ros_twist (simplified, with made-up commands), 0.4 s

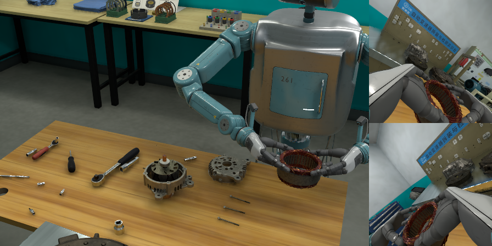R 576 47 250, -7 98 -20, 100 7 0, 69, tips 10 -9 123, 11 103 123, 6 45 70. L 571 119 247, 19 -96 -19, -98 -19 1, 67, tips 13 12 122, 15 -97 125, 6 -44 74. Base. Camera 1671 170 958, -81 -33 -48, -37 93 -1

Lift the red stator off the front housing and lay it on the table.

right_twist: {linear: {x: 0.005, y: 0.012, z: -0.081}, angular: {x: 0.01, y: 0.00, z: 0.01}}
right_gripper: {position: 0.054}
right_thumb: {thumb_x: 0.000, thumb_y: 0.000, thumb_z: 0.000}
right_index: {index_x: 0.000, index_y: 0.000, index_z: 0.000}
right_middle: {middle_x: 0.000, middle_y: 0.000, middle_z: 0.000}
left_twist: {linear: {x: 0.002, y: -0.011, z: -0.079}, angular: {x: 0.00, y: 0.00, z: 0.00}}
left_gripper: {position: 0.052}
left_thumb: {thumb_x: 0.000, thumb_y: 0.000, thumb_z: 0.000}
left_index: {index_x: 0.000, index_y: 0.000, index_z: 0.000}
left_middle: {middle_x: 0.000, middle_y: 0.000, middle_z: 0.000}
cmd_vel: {linear: {x: 0.000, y: 0.000}, angular: {z: 0.000}}
